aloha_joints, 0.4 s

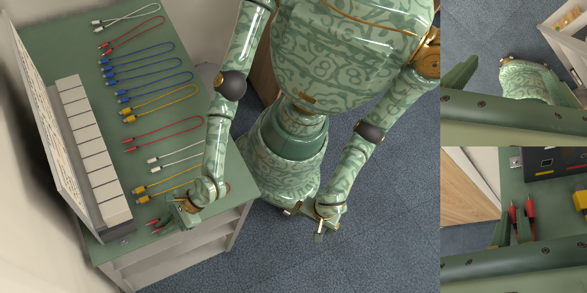R joints 60 -4 -48 25 8 -63 93, 701 -185 857, 62 -37 -69, -52 -86 0, 12. L joints 17 -4 -3 90 42 -128 49, 431 198 790, 0 0 -100, 0 -100 0, 110. Torso joints 383. Base. Camera 934 40 2041, -42 -16 -89, -50 87 8
[0.296, -0.075, -0.058, 1.573, 0.738, -2.238, 0.860, 1.00, 1.049, -0.073, -0.842, 0.434, 0.131, -1.096, 1.628, 0.11, 0.383, 0.000, 0.000, 0.000]

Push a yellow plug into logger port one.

[0.296, -0.076, -0.058, 1.573, 0.737, -2.238, 0.860, 1.00, 1.055, -0.079, -0.844, 0.416, 0.129, -1.085, 1.627, 0.22, 0.383, 0.000, 0.000, 0.000]
